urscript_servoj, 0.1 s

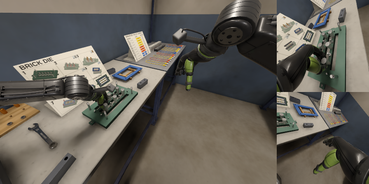R joints 110 48 -73 112 81 -98 61, 456 -183 231, 0 0 -100, 100 0 0, 96, tips 15 -12 123, 21 106 124, 4 106 125, -13 107 122, -28 104 102. L joints 114 52 -111 124 64 -70 84, 470 181 63, 2 -5 -100, -100 -9 -2, 15, tips 14 -31 124, 24 -64 125, 6 -58 124, -10 -43 56, -22 -42 51. Torso joints 310. Base. Camera 106 0 441, 78 0 -62, 0 -100 0
servoj([1.9283, 0.8421, -1.2808, 1.9515, 1.4213, -1.7089, 1.0733]) # right
rq_move(0) # right
set_thumb([0.015, -0.012, 0.123]) # right
set_index([0.021, 0.106, 0.124]) # right
set_middle([0.004, 0.106, 0.125]) # right
set_ring([-0.013, 0.107, 0.122]) # right
set_little([-0.028, 0.104, 0.102]) # right
servoj([1.9973, 0.9084, -1.9395, 2.1574, 1.1153, -1.2172, 1.4671]) # left
rq_move(215) # left
set_thumb([0.014, -0.031, 0.124]) # left
set_index([0.024, -0.064, 0.125]) # left
set_middle([0.006, -0.058, 0.124]) # left
set_ring([-0.010, -0.043, 0.056]) # left
set_little([-0.022, -0.042, 0.051]) # left
set_torso([0.310])
set_base([0.000, 0.000, 0.0000])

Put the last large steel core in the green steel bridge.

servoj([1.9292, 0.8416, -1.2803, 1.9505, 1.4221, -1.7096, 1.0727]) # right
servoj([2.0004, 0.9072, -1.9357, 2.1569, 1.1321, -1.2255, 1.4599]) # left
rq_move(254) # left
set_thumb([0.017, -0.050, 0.118]) # left
set_index([0.023, -0.054, 0.123]) # left
set_middle([0.006, -0.052, 0.121]) # left
set_ring([-0.010, -0.042, 0.056]) # left
set_base([0.000, 0.000, -0.0004])
